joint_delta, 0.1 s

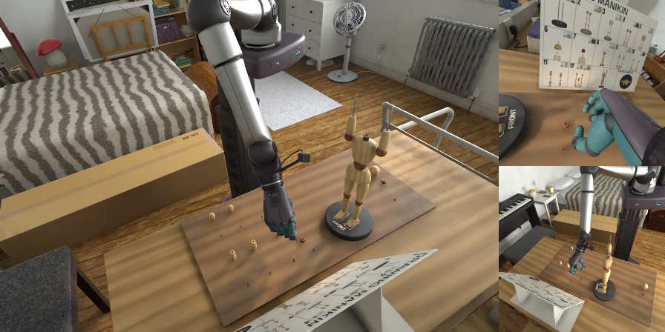R joints 68 78 24 87 -10 -16 -3, 483 -382 66, 24 20 -95, 65 -76 0, 15, tips 18 26 106, 17 68 107, 6 44 74, -10 40 66, -21 39 60. Torso joints 880. Base. Camera 764 -793 721, -55 53 -64, 74 67 -8

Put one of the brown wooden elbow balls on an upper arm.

R470526474479517480498501t500500500i500500500m500500499r500500499l500500500
